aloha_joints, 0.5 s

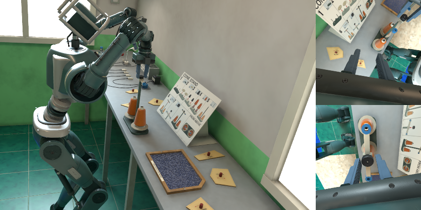R joints 150 13 -126 103 -33 71 141, 368 -41 306, 0 1 -100, 99 14 0, 34. L joints 116 61 -79 103 -55 86 -17, 419 191 393, 18 -54 -82, -94 -34 2, 38. Torso joints 361. Base. Camera -185 -1490 861, 38 82 -42, 92 -36 13
[2.017, 1.060, -1.373, 1.806, -0.968, 1.504, -0.302, 0.35, 2.623, 0.235, -2.207, 1.804, -0.576, 1.237, 2.467, 0.31, 0.361, 0.000, 0.000, 0.000]

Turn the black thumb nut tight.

[2.017, 1.061, -1.372, 1.807, -0.968, 1.504, -0.302, 0.35, 2.491, 0.311, -2.045, 1.804, -0.727, 1.334, 1.887, 0.31, 0.361, 0.000, 0.000, 0.000]
